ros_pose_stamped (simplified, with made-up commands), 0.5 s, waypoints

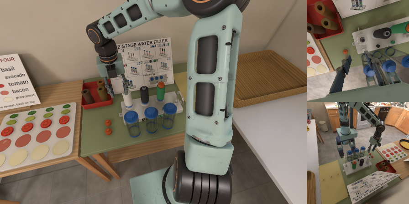R 476 153 219, 0 0 -100, -1 -100 0, 52. Base. Head -15 52. Camera -7 115 715, 60 -16 -78, -26 -96 0
pose: {position: {x: 0.4760, y: 0.1525, z: 0.2187}, orientation: {x: 1.000, y: -0.006, z: -0.002, w: 0.002}}
gripper: {position: 0.0518}
base: {forward: 0.0000, left: 0.0000, turn_left: 0.000}
head: {pan: -0.267, tilt: 0.901}

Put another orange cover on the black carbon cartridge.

pose: {position: {x: 0.4560, y: 0.2517, z: 0.0989}, orientation: {x: 1.000, y: -0.005, z: -0.002, w: -0.002}}
base: {forward: -0.0001, left: 0.0000, turn_left: 0.000}
head: {pan: -0.266, tilt: 0.899}
